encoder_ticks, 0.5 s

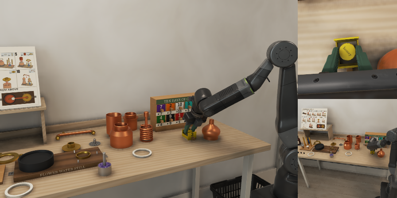R joints -48 20 103 -35 42 73, 472 257 41, 50 -1 -87, -2 -100 0, 33. Torso joints 222. Base. Camera -594 974 506, 88 -41 -23, -42 -91 0
1497,2275,3225,1651,2523,2881,33,222,0,0,2048

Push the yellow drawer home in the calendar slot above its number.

1497,2275,3227,1649,2521,2883,48,222,0,0,2048
